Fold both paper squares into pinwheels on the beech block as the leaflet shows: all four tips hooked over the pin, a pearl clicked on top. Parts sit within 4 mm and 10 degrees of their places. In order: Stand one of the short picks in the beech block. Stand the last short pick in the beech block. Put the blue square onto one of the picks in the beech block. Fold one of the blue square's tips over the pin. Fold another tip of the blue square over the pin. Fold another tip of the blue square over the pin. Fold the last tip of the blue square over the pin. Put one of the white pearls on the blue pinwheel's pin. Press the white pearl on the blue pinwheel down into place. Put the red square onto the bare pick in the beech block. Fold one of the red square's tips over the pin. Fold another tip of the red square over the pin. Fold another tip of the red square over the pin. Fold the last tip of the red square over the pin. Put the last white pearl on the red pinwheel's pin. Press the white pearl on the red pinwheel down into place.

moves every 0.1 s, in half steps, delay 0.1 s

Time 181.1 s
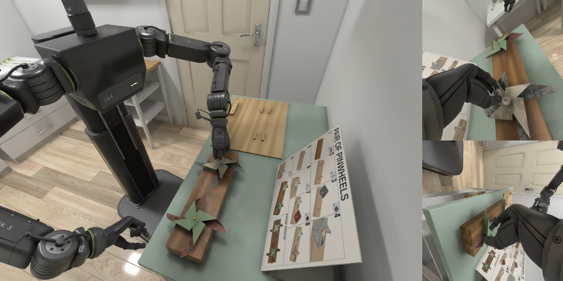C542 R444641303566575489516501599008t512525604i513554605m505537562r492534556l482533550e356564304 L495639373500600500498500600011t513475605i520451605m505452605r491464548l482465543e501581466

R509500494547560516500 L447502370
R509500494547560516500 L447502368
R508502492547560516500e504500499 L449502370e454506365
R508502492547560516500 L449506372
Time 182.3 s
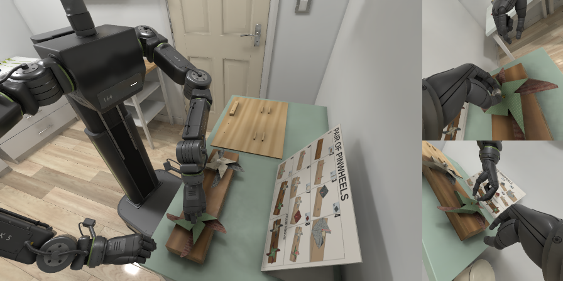C542 R448643298536592512592462511008t512525604i513554605m505537562r492534556l482533550e355566305 L477644323500600500498500600011t513475604i520451605m505452605r491464547l482465543e480585420

R498498502
Lt500494498m500502499r500500501
hold
hold
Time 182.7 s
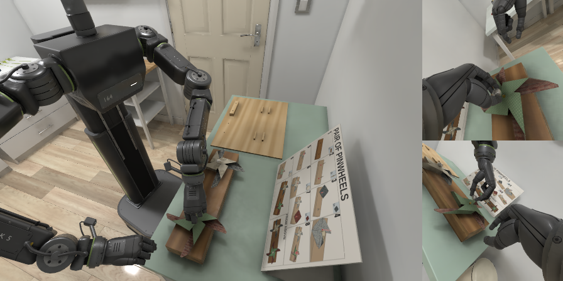C542 R448643298537592512592462510008t512525604i513554605m505537562r492534556l482533550e355566305 L477644322500600500498500600012t512475604i520451606m505451606r492464549l482465544e480585419

hold
hold
R501498504 L501498506
hold
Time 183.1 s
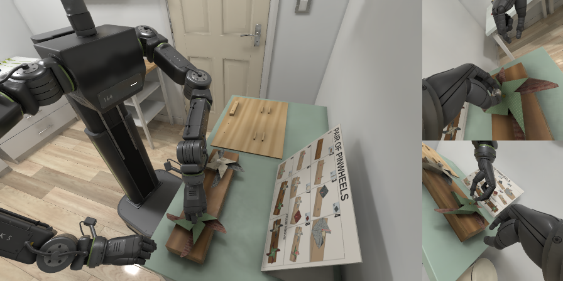C542 R448643298537592512592462510008t512525604i513554605m505537562r492534556l482533550e355566305 L477644323500600500498500600012t512476604i520451606m505452606r492464549l482465544e480585419

hold
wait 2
L497502503
L495508503
L497512503
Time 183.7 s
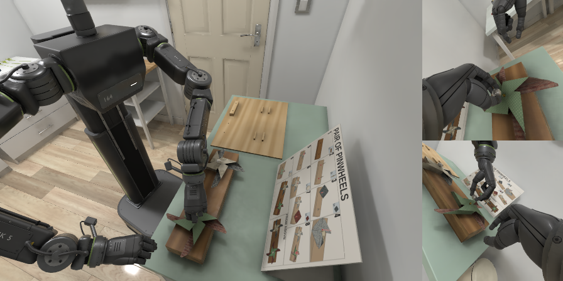C542 R448643298537592512592462510008t512525604i513554605m505537562r492534556l482533550e355566305 L477644323500600500498500600012t512476604i520451606m505452606r492464549l482465544e480586420

L499514504
L499514504
L499514504
L498512502
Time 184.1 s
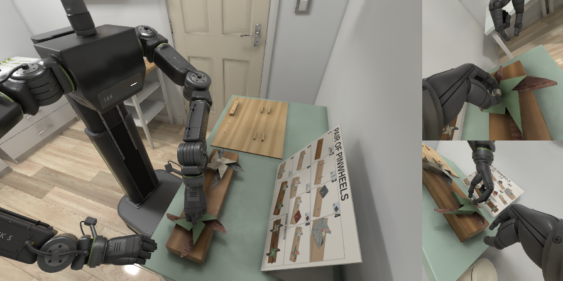C542 R448643298537592512592462510008t512525604i513554605m505537562r492534556l482533550e355566305 L477647323500600500498500600012t512476604i520451606m505452606r492464549l482465544e479587420

L498508502
hold
hold
hold
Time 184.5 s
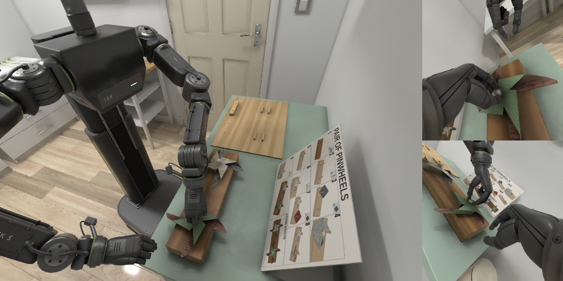C542 R448643298537592512592462510008t512525604i513554605m505537562r492534556l482533550e355566305 L477649323500600500498500600011t512475604i520451605m505452605r492464549l482465544e479588419

Lt501497499i500502499
Lt500501500i500501500m500501500
Li500499500m500499500
Lt500501500i500498500m500498500
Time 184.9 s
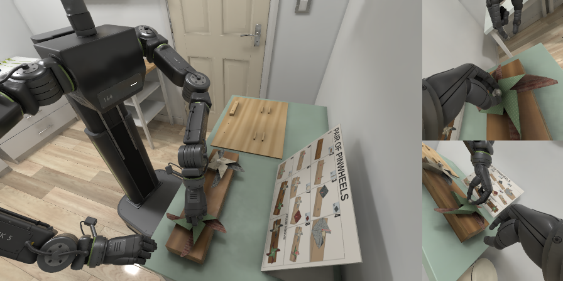C542 R448643298537592512592462510008t512525604i513554605m505537562r492534556l482533550e355566305 L477649323500600500498500600012t512477604i520451606m505452605r492464549l482465544e479588419

Lt500502500i500497500m500497500
Lt500503500i500496500m500496500
Lt500506500i500490500m500490500r500501502l500501502
Lt501504500i500492500r500501504l500502503
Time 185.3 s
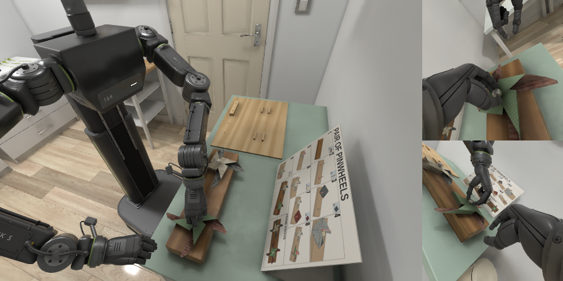C542 R448644298537592512592462510008t512525604i513554605m505537562r492534556l482533550e355566305 L477649323500600500498500600018t512479604i520447605m505448605r492465549l482465544e479588419

Lt501501500r500500503
Lr500500503l501501502
Ll501501502
Ll500500501
Lr500500502l500500501
Ll500500501
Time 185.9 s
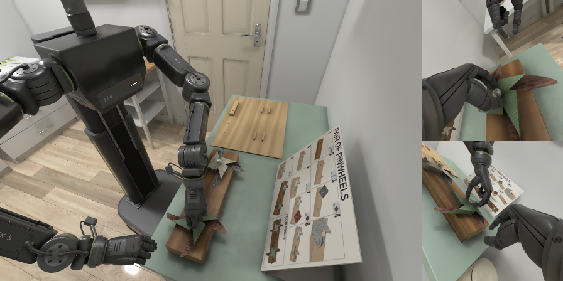C542 R448643298537592512592462510008t512525604i513554605m505537562r492534556l482533550e355566305 L477649323500600500498500600028t513481604i520440605m505440605r492465554l482468549e479588419

L499496504
L499492504r500501501l500500501
L498486502
L498480502
L499470504
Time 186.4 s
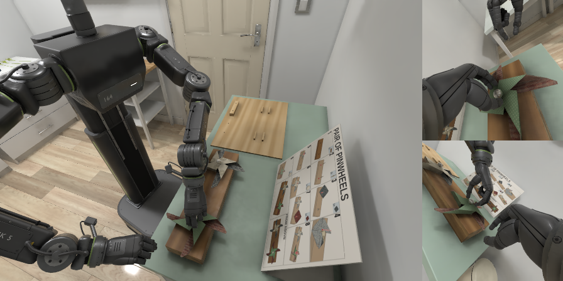C542 R448643298537592512592462510008t512525604i513554605m505537562r492534556l482533550e355566305 L476647323500600500498500600028t513481604i520440605m505440605r492466556l482468550e480587419

L499458504
L501450504e515472501
L500446502e514468499
L498456502
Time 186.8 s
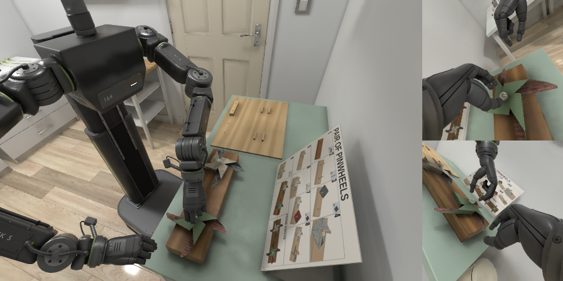C542 R448643298537592512592462510008t512525604i513554605m505537562r492534556l482533550e355566305 L477640323500600500498500600028t513481604i520440605m505440605r492466556l482468550e482584420

L498474502
hold
L499496504
hold
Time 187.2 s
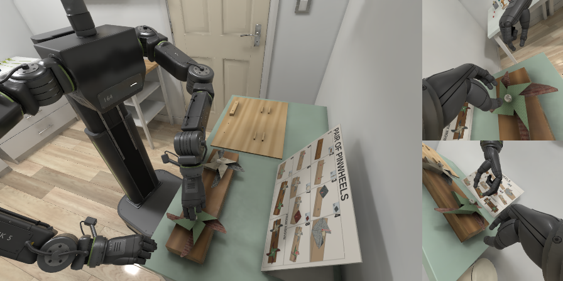C542 R448643298537592512592462510008t512525604i513554605m505537562r492534556l482533550e355566305 L477636323500600500498500600028t513481604i520440605m505440605r492466556l482468550e483581420

hold
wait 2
Rt504502500i500503501m500500501
Rt523511498i499518501m499502514r499499505l500500501
Rt539526488i500543494m497522537r498505526l500499511
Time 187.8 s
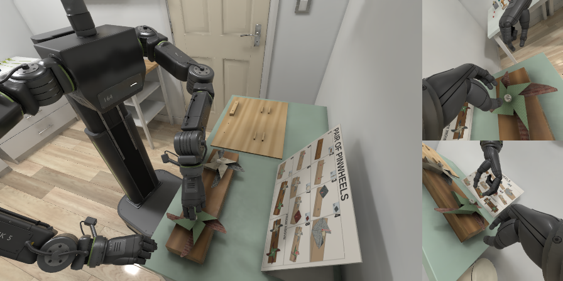C542 R448643298537592512592462510008t520527605i513560606m505537566r492534557l482533551e355566305 L476636323500600500498500600028t513481604i520440605m505440605r492466556l482468550e483581420

Rt538540474i506553483m497566537r495539544l493518533
Rt518547464i510545476m498583512r492581524l486555530
Rt496540468i507523484m501568484r494579499l482566510
Rt493522481i504508493r500546484l490548491
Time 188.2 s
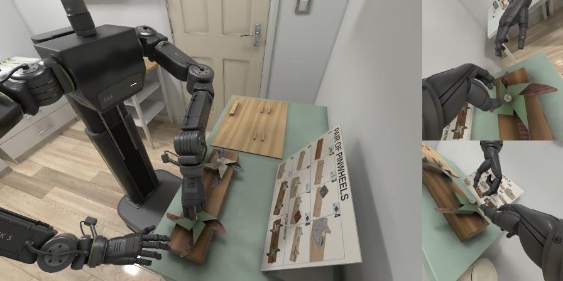C542 R448643298537592512592462510027t557577569i520616586m502618596r484605595l468580587e355566305 L476636323500600500498500600028t513481604i520440605m505440605r492466556l482468550e483581420

Rt493509493i502504496r502513491
Rt494503499r501506494l501506494
Rm500501499l500505495 L501482514t500506500i500494500m500494500
L506456536t500511500i500489500m500489500
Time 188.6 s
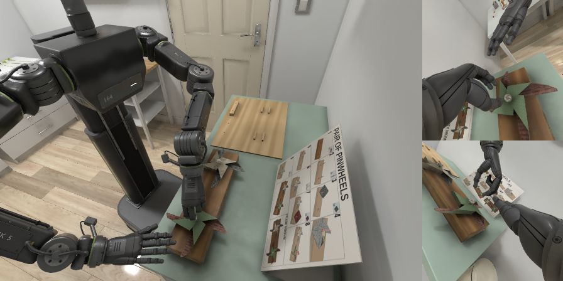C542 R448643298537592512592462510025t548587562i522620582m503628586r485620584l467600575e355566305 L476636323500600500498500600028t513481604i520440605m505440605r492466556l482468550e483581420

R514500519 L514444563
R541504548500502498500 L520452590
R567508571501502494500 L524466607
R577510581500502492500 L525476615e553486601
